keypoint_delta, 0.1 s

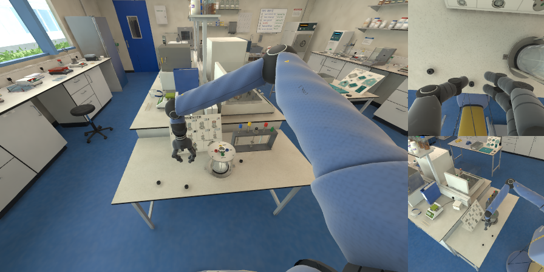R -118 658 553, 4 100 0, 99 -4 13, 31, tips 0 -28 176, 15 26 178, -15 26 178. Base. Camera 1639, 0 65 76, 100 0 0

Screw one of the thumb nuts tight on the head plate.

R441531479503500494490502508t500500500i500500500m500500500 B500500500
